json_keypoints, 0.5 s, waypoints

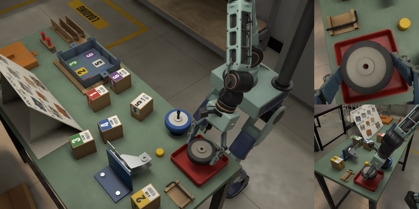R 428 183 76, 42 2 -91, 5 -100 0, 99. Base. Camera 943 583 1025, -41 -52 -75, -79 61 1
{"arm": {"points": [376.9, 180.6, 184.6, 424.7, 242.6, 75.9, 430.4, 123.5, 75.9]}, "base": [0.0, 0.0, 0.000]}

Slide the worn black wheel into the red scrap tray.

{"arm": {"points": [378.3, 180.2, 162.0, 426.6, 234.9, 53.3, 431.5, 130.3, 53.2]}, "base": [-0.1, 0.1, 0.000]}
